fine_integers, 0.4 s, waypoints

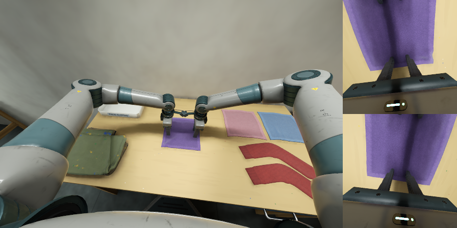R 563 -113 817, 0 0 -100, 100 0 0, 43. L 565 63 816, 0 0 -100, -100 0 0, 43. Base. Head 5 48. Camera 135 7 1471, 66 6 -75, 9 -100 0
56339,-11296,81692,-22233,-22183,-46,4273,56522,6279,81600,-22159,22264,-80,4295,0,0,0,889,8381

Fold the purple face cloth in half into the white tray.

56337,-11274,81366,-22244,-22186,-49,4268,56517,6250,81300,-22151,22251,-72,4293,-1,0,-1,883,8379
